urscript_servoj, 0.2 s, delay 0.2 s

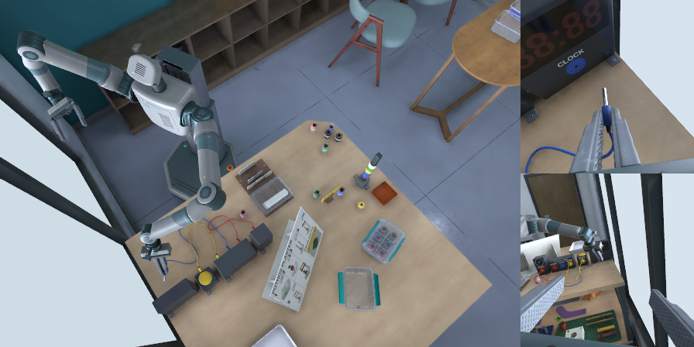R joints 155 26 128 133 64 88 -152, 411 -331 309, 50 84 -21, 78 -54 -33, 128. L joints 102 42 -120 90 -113 67 92, 762 392 68, 40 30 -87, 59 -80 -1, 13. Torso joints 639. Base. Camera 739 950 1786, -35 -21 -91, -48 88 -2
servoj([2.7098, 0.4492, 2.2360, 2.3286, 1.1170, 1.5295, -2.6567]) # right
rq_move(0) # right
servoj([1.7874, 0.7367, -2.0946, 1.5623, -1.9656, 1.1637, 1.6069]) # left
rq_move(230) # left
set_torso([0.639])
set_base([0.000, 0.000, 0.0000])

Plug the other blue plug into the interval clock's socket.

servoj([1.7769, 0.7157, -2.0893, 1.5199, -1.9503, 1.1943, 1.6533]) # left
rq_move(255) # left
